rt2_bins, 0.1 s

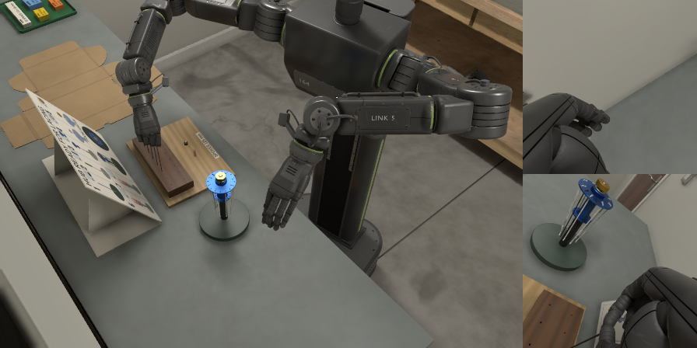R 463 -314 156, 0 1 -100, 55 83 1, 0, tips 14 33 91, 16 43 92, 6 36 55, -8 34 50, -18 33 45. L 546 158 347, 0 0 -100, -100 0 0, 81, tips 13 10 103, 18 -89 104, 3 -90 105, -11 -90 102, -24 -88 86. Base. Camera 1061 493 1155, -52 -39 -76, -60 80 0

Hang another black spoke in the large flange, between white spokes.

0 128 127 132 128 128 128 255 128 128 128 128 128 128 128 128 128 128 128 128 128 128 128 128 128 128 128 128 128 0 128 128 128 128 128 128 128 128 128 128 128 128 128 128 128 128 128 128
